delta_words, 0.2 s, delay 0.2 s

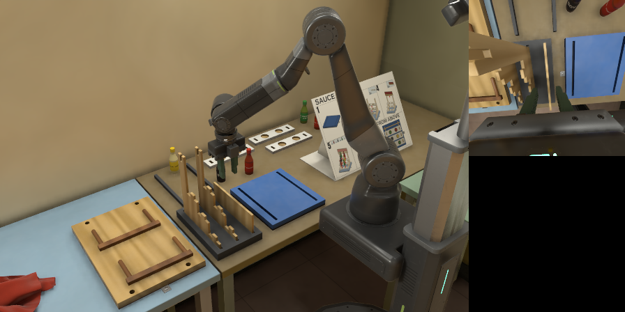R -43 829 1245, 1 100 1, 83 -1 56, 36. Base. Camera 1844, -1 53 85, 100 3 0

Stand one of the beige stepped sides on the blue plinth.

R left 34 down 55 near 48 tipaway 0 B500500500
